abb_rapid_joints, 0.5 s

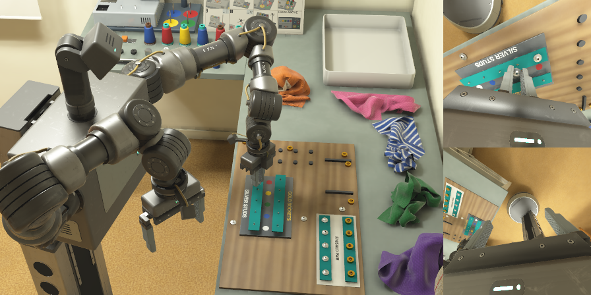R joints 153 31 -111 123 -72 52 -150, 372 -212 456, 0 0 -100, -50 -86 0, 110. L joints 94 58 -116 130 -71 -13 139, 367 357 73, 0 0 -100, 36 93 0, 16. Torso joints 749. Base. Camera 790 -994 1452, -28 70 -66, 94 35 -3
T_ROB_R: MoveAbsJ [153.1,31.1,-111.4,122.5,-72.4,51.6,-150.5], vmax, fine, tool0;
T_ROB_R: g_MoveTo 110.0;
T_ROB_L: MoveAbsJ [93.8,57.7,-115.6,130.5,-71.2,-12.6,139.2], vmax, fine, tool0;
T_ROB_L: g_MoveTo 16.2;
Set_torso [749.1];
Set_base [0.0,0.0,0.0];

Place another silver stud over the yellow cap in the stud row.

T_ROB_R: MoveAbsJ [153.1,31.2,-111.4,122.6,-72.4,51.6,-150.5], vmax, fine, tool0;
T_ROB_L: MoveAbsJ [90.1,57.6,-116.1,128.5,-68.9,-15.6,136.9], vmax, fine, tool0;
T_ROB_L: g_MoveTo 13.2;
Set_base [0.2,0.0,0.0];
